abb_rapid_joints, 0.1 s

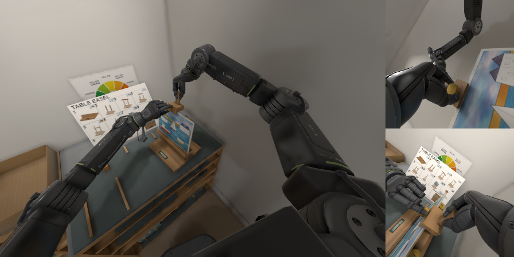R joints 85 39 -68 80 -97 70 -162, 630 -148 341, -9 18 -98, 91 42 -1, 4, tips 11 30 104, 18 44 105, 2 48 105, -11 41 103, -23 43 92. L joints 57 14 -58 59 -17 50 44, 609 -94 301, 41 -88 -25, 38 41 -83, 13, tips 13 -22 105, 13 -58 105, 5 -36 62, -8 -34 55, -18 -33 50. Torso joints 776. Base. Head -20 45. Camera 130 -30 649, 66 -25 -71, -35 -94 0
T_ROB_R: MoveAbsJ [85.2,38.9,-67.5,79.7,-96.9,70.2,-162.1], vmax, fine, tool0;
T_ROB_R: g_MoveTo 4.0;
T_ROB_R: Set_thumb [11.5,29.7,104.0];
T_ROB_R: Set_index [18.5,44.5,105.0];
T_ROB_R: Set_middle [1.8,48.1,105.2];
T_ROB_R: Set_ring [-10.9,40.7,102.6];
T_ROB_R: Set_little [-22.8,42.6,91.9];
T_ROB_L: MoveAbsJ [57.0,13.6,-57.9,59.5,-16.6,50.1,44.5], vmax, fine, tool0;
T_ROB_L: g_MoveTo 12.5;
T_ROB_L: Set_thumb [12.7,-22.3,104.6];
T_ROB_L: Set_index [12.8,-58.3,105.5];
T_ROB_L: Set_middle [5.1,-36.4,62.4];
T_ROB_L: Set_ring [-8.0,-33.8,55.2];
T_ROB_L: Set_little [-18.2,-32.6,50.0];
Set_torso [776.1];
Set_base [0.0,0.0,0.0];
Set_head [-20.5,45.0];

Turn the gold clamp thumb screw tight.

T_ROB_R: MoveAbsJ [85.1,38.8,-67.6,79.4,-97.0,70.0,-162.2], vmax, fine, tool0;
T_ROB_R: g_MoveTo 0.0;
T_ROB_R: Set_thumb [16.2,50.4,95.7];
T_ROB_R: Set_index [16.8,35.1,100.9];
T_ROB_R: Set_middle [3.5,39.5,101.4];
T_ROB_L: MoveAbsJ [56.8,13.5,-57.7,59.6,-16.5,49.7,44.2], vmax, fine, tool0;
T_ROB_L: g_MoveTo 0.0;
T_ROB_L: Set_thumb [13.7,-29.3,102.6];
T_ROB_L: Set_index [13.8,-50.3,103.5];
T_ROB_L: Set_middle [4.8,-36.6,61.7];
T_ROB_L: Set_ring [-8.0,-33.8,54.4];
T_ROB_L: Set_little [-18.0,-32.6,49.4];
Set_base [0.0,-0.2,0.0];
